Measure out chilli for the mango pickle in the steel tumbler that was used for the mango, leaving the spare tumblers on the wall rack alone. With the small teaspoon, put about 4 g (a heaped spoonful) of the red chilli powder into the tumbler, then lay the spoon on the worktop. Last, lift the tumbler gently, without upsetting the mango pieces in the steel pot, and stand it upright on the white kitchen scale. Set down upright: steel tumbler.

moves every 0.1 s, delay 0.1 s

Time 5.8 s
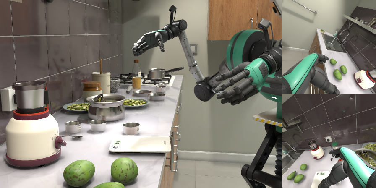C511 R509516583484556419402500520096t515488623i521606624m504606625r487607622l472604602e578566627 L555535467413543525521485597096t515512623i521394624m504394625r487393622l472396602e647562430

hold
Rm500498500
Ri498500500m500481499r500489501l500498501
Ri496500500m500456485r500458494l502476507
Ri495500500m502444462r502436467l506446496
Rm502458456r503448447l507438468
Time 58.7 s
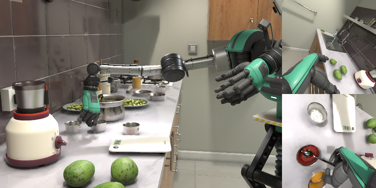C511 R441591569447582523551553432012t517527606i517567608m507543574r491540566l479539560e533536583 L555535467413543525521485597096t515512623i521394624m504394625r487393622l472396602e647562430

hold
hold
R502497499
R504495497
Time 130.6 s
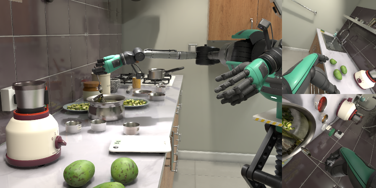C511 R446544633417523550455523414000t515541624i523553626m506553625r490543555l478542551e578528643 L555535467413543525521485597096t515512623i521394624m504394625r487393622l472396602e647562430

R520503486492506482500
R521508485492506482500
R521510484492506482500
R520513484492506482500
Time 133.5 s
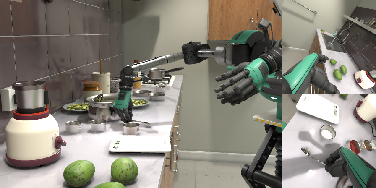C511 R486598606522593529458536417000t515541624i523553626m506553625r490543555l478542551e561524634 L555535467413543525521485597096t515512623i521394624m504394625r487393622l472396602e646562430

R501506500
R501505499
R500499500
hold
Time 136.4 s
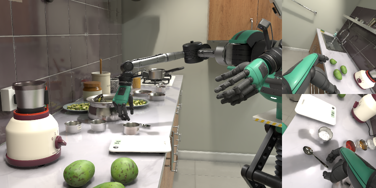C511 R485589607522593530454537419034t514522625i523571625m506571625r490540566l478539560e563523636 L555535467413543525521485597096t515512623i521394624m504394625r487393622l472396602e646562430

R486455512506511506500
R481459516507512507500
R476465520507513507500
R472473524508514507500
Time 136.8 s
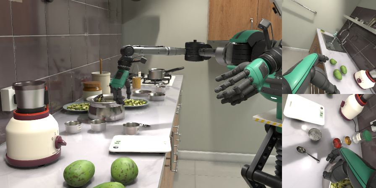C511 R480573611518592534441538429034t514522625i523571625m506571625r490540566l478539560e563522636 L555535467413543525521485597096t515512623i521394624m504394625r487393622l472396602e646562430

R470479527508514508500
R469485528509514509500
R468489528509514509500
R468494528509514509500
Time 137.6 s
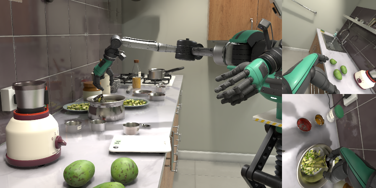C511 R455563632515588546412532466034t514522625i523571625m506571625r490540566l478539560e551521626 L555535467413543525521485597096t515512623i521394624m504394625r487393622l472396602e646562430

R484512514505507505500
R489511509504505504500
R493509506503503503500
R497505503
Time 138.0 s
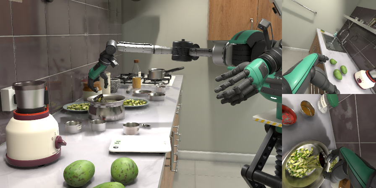C511 R448568639514585550406527480034t514522625i523571625m506571625r490540566l478539560e547522621 L555535467413543525521485597096t515512623i521394624m504394625r487393622l472396602e646562430

hold
R500500500
hold
Rt501502500i501499500
R501503499500501500500t501506500i501495500m500495500
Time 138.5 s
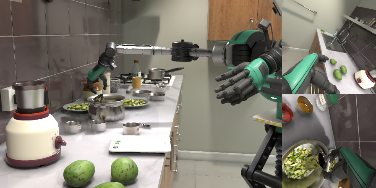C511 R447569639513585551406527481034t514522625i523571625m506571625r490540566l478539560e547522621 L555535467413543525521485597096t515512623i521394624m504394625r487393622l472396602e646562430

R503507497500502500500
R506511498i500496500m500495500
R508514499500501501500t500506498i499497499m500498499
R509515501t500512496i499494498m500495498r500501498l501500498
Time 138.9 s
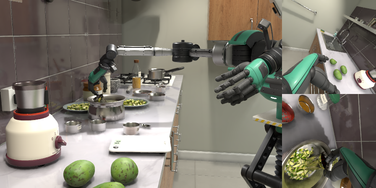C511 R449572639514585551405527482023t516528625i524566625m506566625r490540566l478539560e548522622 L555535467414543525521485597096t515512623i521394624m504394625r487393622l472396602e646562430

R509514501t499499500i500499500m500499500r500500501l501500500
R508512501i500501501m500501501r500500501
R506511501t500493502l500500501
R504507501
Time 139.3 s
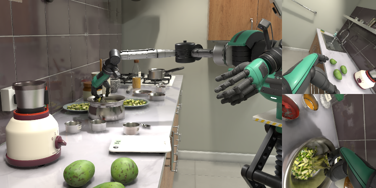C511 R452578639514585551405526483020t515530624i524565625m506565625r490540566l479539559e551523626 L555535467413543525521485597096t515512623i521394624m504394625r487393622l472396602e646562430

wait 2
Rt500501500i500499500m500499500
Rt500505500i500495500m500495500
hold
Rt500504500i500494500m500495500
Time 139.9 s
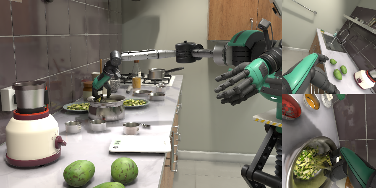C511 R453579639514585551405526483019t515530624i523564626m506564625r490540566l479539560e552523627 L555535467413543525521485597096t515512623i521394624m504394625r487393622l472396602e646562430

Rt500504500i500494500m500495500
Rt500504500i500494500m500495500
Rt500504500i500494500m500495500
Rt500504500i500494500m500495500
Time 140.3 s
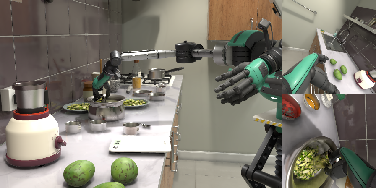C511 R453579639514585551405526483007t515535624i524556626m506558626r490540566l479539560e552523626 L555535467413543525521485597096t515512623i521394624m504394625r487393622l472396602e646562430

Rt500504500m500495500
Rt500501500i500497499m500499500
Rt500505498i499496498m500498498r500500499l500500499
Rt501510496i499495498m500497497r500500497l500500497
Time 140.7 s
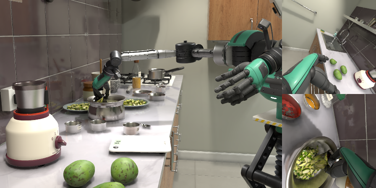C511 R453579639514585551405526483001t515536625i524551626m506554626r490540566l479539560e552523626 L555535467413543525521485597096t515512623i521394624m504394625r487393622l472396602e646562430

Rt502514495i499498499m499495497
Ri500500499r500500497
Ri500499499m499493497r500500497l501501498
Rl501501498
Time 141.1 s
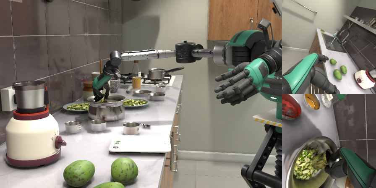C511 R453579639514585551405526483000t515537624i523549625m506554625r490540563l479539557e552523626 L555535467413543525521485597096t515512623i521394624m504394625r487393622l472396602e646562430

Rt502513496m500494498r500500497l501501498
Rr500500497l500500498
hold
Rr500501497l500500498
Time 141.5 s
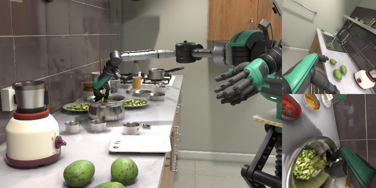C511 R453579639514585551405526483000t515537624i523549625m506553625r490540560l479540554e552523626 L555535467413543525521485597096t515512623i521394624m504394625r487393622l472396602e646562430

hold
hold
Rr499501499l500501499
hold
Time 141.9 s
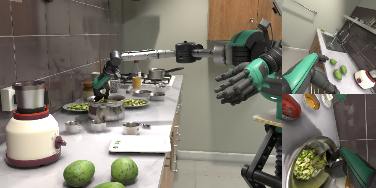C511 R453579639514585551405526483000t515537624i523549625m506553625r490541557l479540552e552523626 L555535467413543525521485597096t515512623i521394624m504394625r487393622l472396602e646562430

hold
Rt503513496r500501499l500501499
Rt503517494i499498499m499493496
Rt504525490i498494497m499489494r500501500
Rt505530486i497491495m499487492
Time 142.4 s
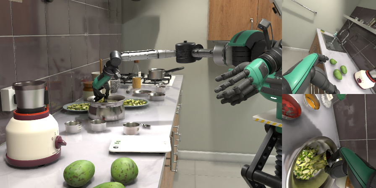C511 R453579639514585551405526483000t515537624i523549625m506553625r490542556l478542551e552523626 L555535467413543525521485597096t515512623i521394624m504394625r487393622l472396602e646562430

R500498500499500501500r500501500
R500497500t505530486m498487493
R500495500499500501500
R500495499499500502500
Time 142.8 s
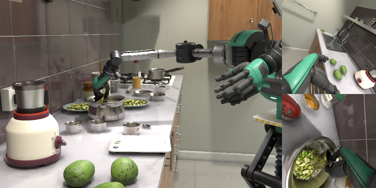C511 R453578639513586550405525482000t515538624i522549625m509552624r490543556l478542551e552523627 L555535467413543525521485597096t515512623i521394624m504394625r487393622l472396602e646562430

R500494500499500503500
R500493500499500503500
R500491500498500504500
R500490499498500504500
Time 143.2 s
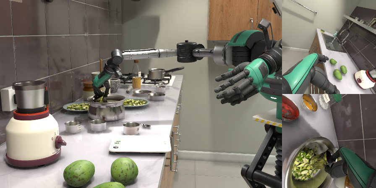C511 R453577639511587549404522482000t515538624i522549625m509552624r490543556l478542551e554523628 L555535467413543525521485597096t515512623i521394624m504394625r487393622l472396602e646562430

R501488500498501505500m496487493
R501485499497500506500
R503480501496500508500
R503475501496500509500
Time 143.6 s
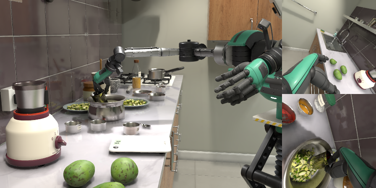C511 R452572639505589546403515482000t515538624i522548625m509552625r490543556l478542551e557522631 L555535467414543525521485597096t515512623i521394624m504394625r487393622l472396602e646562430

R504471502496500511500
R504467502495500512500
R504466502495500512500
R504466501495500511500
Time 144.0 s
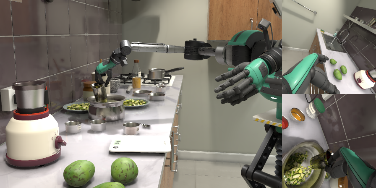C511 R453561639492591540402499481000t515538624i522548625m509552625r490543556l478542551e564521637 L555535467413543525521485597096t515512623i521394624m504394625r487393622l472396602e646562430

R503472501496500509500t506530486i499492496m496486492
R502479501496500507500
R501488500
Ri498493497m498487493
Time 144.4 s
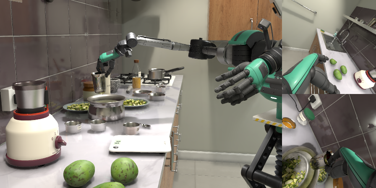C511 R454550640480591535403485482000t515538624i524548625m507552625r490543556l478542551e570520640 L555535467413543525521485597096t515512623i521394624m504394625r487393622l472396602e646562430

hold
Ri497494497m499488493
Rt505532485i497493497m503493496
Ri497492496m504495497
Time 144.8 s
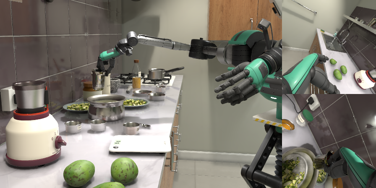C511 R454548640479592534403484482000t517536625i523549625m502550624r490543556l478542551e570520640 L555535467414543525521485597096t515512623i521394624m504394625r487393622l472396602e646562430

hold
Rt503531485i498490496m500489495
Rm498487493
hold
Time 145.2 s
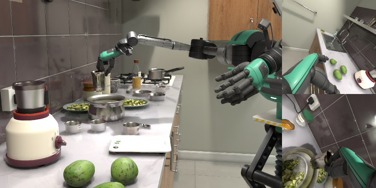C511 R454548640479592534403484482000t517538624i524550625m507552625r490543556l478542551e570520640 L555535467413543525521485597096t515512623i521394624m504394625r487393622l472396602e646562430

Ri497492497
hold
Rm500489494
hold
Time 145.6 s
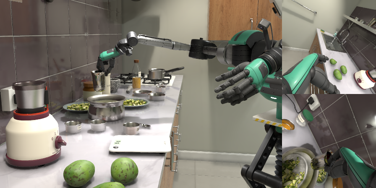C511 R454548640479592534403484482000t516538624i525550626m505552625r490543556l478542551e570520640 L555535467413543525521485597096t515512623i521394624m504394625r487393622l472396602e646562430

Rt503530486i497490496
Rt502530485m497488493
hold
hold
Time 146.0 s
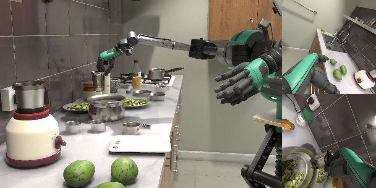C511 R454548640479592534403484482000t516537624i525550625m504552625r490543556l478542551e570520640 L555535467413543525521485597096t515512623i521394624m504394625r487393622l472396602e646562430

Rt503532485i496491496m503492497
hold
hold
Rt501531485i497490496m501488493
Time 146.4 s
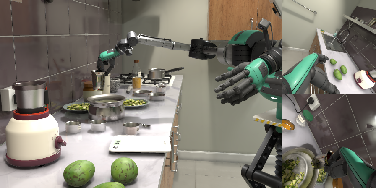C511 R454548640479592534403484482000t517538624i524550625m505553626r490543556l478542551e570520640 L555535467413543525521485597096t515512623i521394624m504394625r487393622l472396602e646562430

hold
hold
Ri498491496m496487492
hold
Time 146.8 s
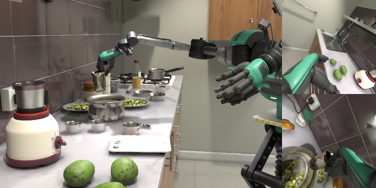C511 R454548640479592534403484482000t515538624i523549625m509553625r490543556l478542551e570520640 L555535467413543525521485597096t515512623i521394624m504394625r487393622l472396602e646562430

hold
Rt504530485i497493497
hold
hold
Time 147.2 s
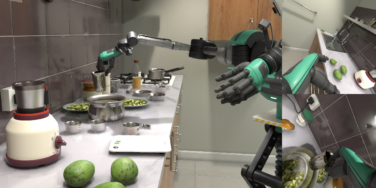C511 R454548640479592534403484482000t515538624i524548625m509553625r490543556l478542551e570520640 L555535467413543525521485597096t515512623i521394624m504394625r487393622l472396602e646562430

hold
hold
hold
hold
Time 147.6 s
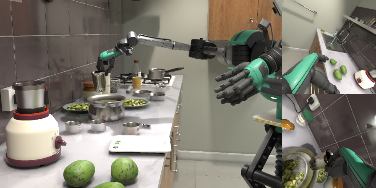C511 R454548640479592534403484482000t515538624i523549625m509553625r490543556l478542551e570520640 L555535467413543525521485597096t515512623i521394624m504394625r487393622l472396602e646562430

R505499492500497501500
R509500482500493501500t505530485m496486492e510503505
R516500469499489500500e515504507
R520500460499486500500e516504507
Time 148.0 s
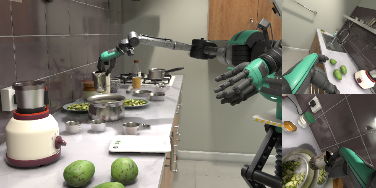C511 R456548636477591533404483478000t515538624i523549625m508553625r490543556l478542551e572520641 L555535467414543525521485597096t515512623i521394624m504394625r487393622l472396602e646562430

R523500453499483500500m499487493
R525501450499481500500
R525501447498480501500
R526504447498480501500m496486492
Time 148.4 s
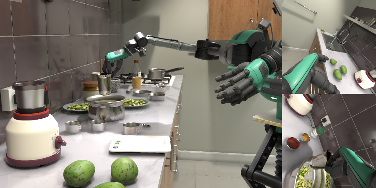C511 R464549619470591527411483457000t516538624i523549625m509552625r490543556l478542551e579521644 L555535467413543525521485597096t515512623i521394624m504394625r487393622l472396602e646562430

R526507448498480500500e510503503
R526509449498480500500e507505502
R525511448498480500500t505531485i499493497m499488494e504504501
R525513448498481500500e501502500
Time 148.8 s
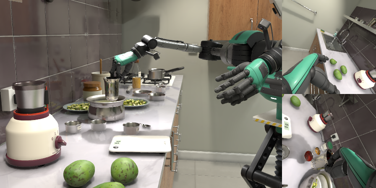C511 R475551598463591516426481435000t515538624i523549625m506552624r490543556l478542551e583522645 L555535467414543525521485597096t515512623i521394624m504394625r487393622l472396602e646563430

R525515448499481500500e499502500
R524514449499480501500i498494498m496485492e496502499
R524514450498481501500e494501498
R524515451498482500500
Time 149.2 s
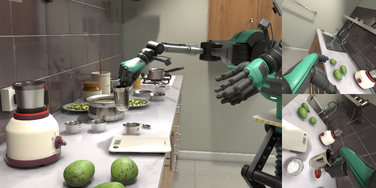C511 R485557577459591505446480418000t516538624i524549625m509552625r490543556l478542551e583523645 L555535467413543525521485597096t515512623i521394624m504394625r487393622l472396602e646562430

R523516453499483500500i498492497m498487493
R521516455499484500500
R520517457499485500500
R519516460499487500500
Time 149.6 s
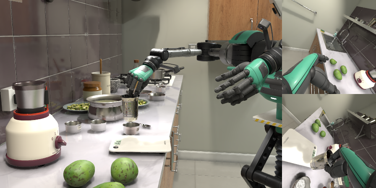C511 R495564555459591492469478407000t516539624i525551626m507552625r490543556l478542551e577523643 L555535467413543525521485597096t515512623i521394624m504394625r487393622l472396602e646562430

R518518464499489500500
R516518468499491501500
R513518474499493501500
R509516481499495500500
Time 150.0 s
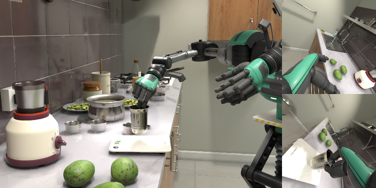C511 R502571541460590486483477404000t516539624i525551626m508552625r490543556l478542551e570522640 L555535467413543525521485597096t515512623i521394624m504394625r487393622l472396602e646562430

R506513489
R503509494
R502504497
hold
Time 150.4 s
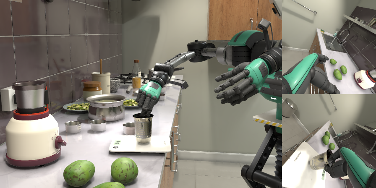C511 R504576537461591484486477404000t516539624i525551626m508552625r490543556l478542551e568522639 L555535467414543525521485597096t515512623i521394624m504394625r487393622l472396602e646562430

hold
hold
hold
hold
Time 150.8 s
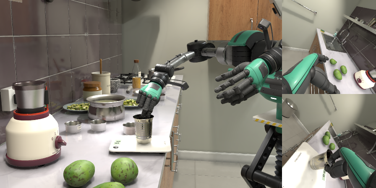C511 R504577537461591484486477404000t516539624i525551626m508552625r490543556l478542551e568522639 L555535467413543525521485597096t515512623i521394624m504394625r487393622l472396602e646562430

hold
R500500500
R500502500
R500505500
R500506500
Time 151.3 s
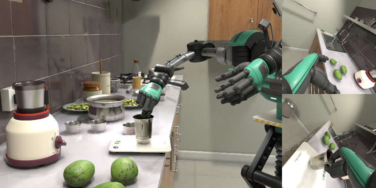C511 R504577537461591484486477404000t516539624i525551626m508552625r490543556l478542551e568522639 L555535467413543525521485597096t515512623i521394624m504394625r487393622l472396602e646562430

R500499500
hold
hold
R500500500
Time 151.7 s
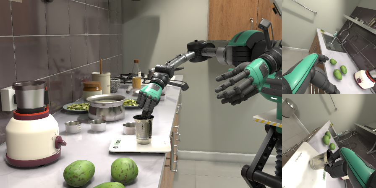C511 R504577537461590484486477404000t516539624i525551626m508552625r490543556l478542551e567522638 L556535467413543525521485597096t515512623i521394624m504394625r487393622l472396602e646563430

hold
hold
hold
hold
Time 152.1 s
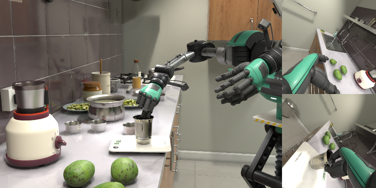C511 R504577537461590484486477404000t516539624i525551626m508552625r490543556l478542551e567522638 L555535467413543525521485597096t515512623i521394624m504394625r487393622l472396602e646562430

hold
hold
R500500500t504526488i497492497m498488493
Rt501511496i499497499m499495498
